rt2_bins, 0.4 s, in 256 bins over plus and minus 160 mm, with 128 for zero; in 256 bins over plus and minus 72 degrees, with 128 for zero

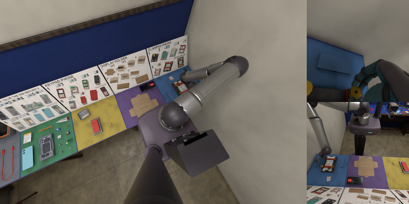R 298 -389 61, -1 -4 -100, -38 -92 4, 17, tips 16 31 124, 24 64 125, 6 63 125, -10 43 56, -22 42 51. Base. Camera -7 129 933, 33 -14 -93, -39 -92 0

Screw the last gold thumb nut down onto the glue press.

0 128 129 127 128 129 77 250 127 128 127 127 127 128 129 129 129 128 128 128 128 128 128 128 128 128
